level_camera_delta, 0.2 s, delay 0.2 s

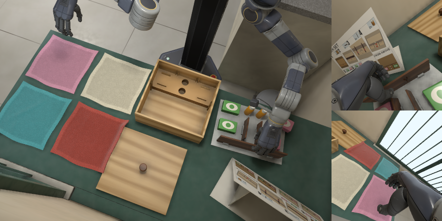R -309 887 694, 0 100 0, -40 0 -91, 62, tips 15 8 125, 21 85 125, 4 86 125, -12 86 122, -28 89 109. L 434 1017 259, 0 100 1, 26 -1 97, 30, tips 15 -24 124, 21 -69 125, 4 -69 125, -12 -69 122, -28 -71 109. Base. Camera 1130, 6 93 36, 100 -7 0

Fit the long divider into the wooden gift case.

R500500500500500500501t500500500i500500501m500500500r500500500l500501500 L500530499499500500486t501487497i500507499m500504499r500501500l500501500 B500500500
